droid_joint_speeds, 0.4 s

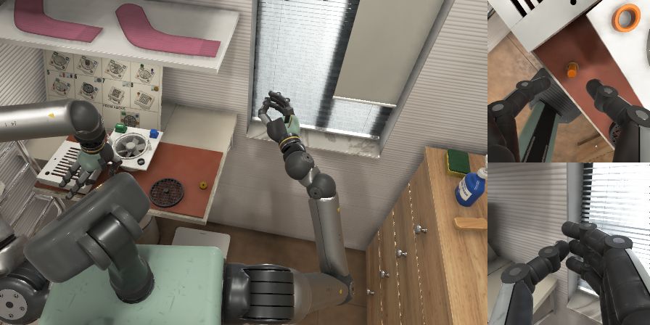R joints 19 37 9 129 -37 -32 149, 635 -261 230, 95 30 10, 30 -95 7, 0, tips 0 -8 144, 23 2 146, 0 7 147, -23 2 146. L joints 144 35 -126 122 -74 30 -66, 452 226 81, 6 14 -99, 62 -78 -7, 39, tips 0 29 145, 23 -103 129, 0 -28 146, -23 -103 129. Torso joints 565. Base. Camera -184 -181 944, 63 -1 -77, 2 -100 2

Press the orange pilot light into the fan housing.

[0.00, 0.00, 0.00, 0.00, 0.00, 0.00, 0.00, 1.00, 0.000, 0.000, 0.000, 0.000, 0.000, 0.000, 0.000, 0.000, 0.000, 0.000, 0.000, 0.000, -0.03, 0.00, 0.00, 0.01, 0.01, -0.04, 0.03, 0.69, 0.000, 0.000, 0.000, 0.000, 0.000, 0.000, 0.000, 0.000, 0.000, 0.000, 0.000, 0.000, 0.000, 0.000, 0.000, 0.000]
